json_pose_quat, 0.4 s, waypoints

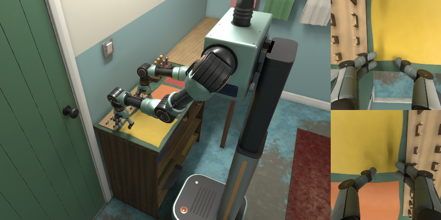R 550 -110 846, 0 12 -99, 100 0 0, 42, tips 0 -30 146, 12 29 147, -12 29 146. L 554 101 845, 0 -14 -99, -100 0 0, 41, tips 0 30 145, 12 -28 146, -12 -28 146. Base. Camera -90 890 1828, 33 -68 -66, -89 -45 1
{"right": {"position": [0.550, -0.110, 0.846], "rotation": [0.043, -0.705, -0.707, -0.041], "gripper": 0.042, "thumb": [0.000, -0.030, 0.146], "index": [0.012, 0.029, 0.147], "middle": [-0.012, 0.029, 0.146]}, "left": {"position": [0.554, 0.101, 0.845], "rotation": [0.049, 0.706, -0.705, 0.048], "gripper": 0.041, "thumb": [0.000, 0.030, 0.145], "index": [0.012, -0.028, 0.146], "middle": [-0.012, -0.028, 0.146]}, "base": [0.000, 0.000, 0.000]}

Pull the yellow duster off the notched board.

{"right": {"position": [0.550, -0.110, 0.818], "rotation": [0.014, -0.706, -0.708, -0.014], "middle": [-0.012, 0.029, 0.147]}, "left": {"position": [0.554, 0.101, 0.817], "rotation": [0.017, 0.707, -0.706, 0.017], "index": [0.012, -0.029, 0.146], "middle": [-0.012, -0.029, 0.146]}}
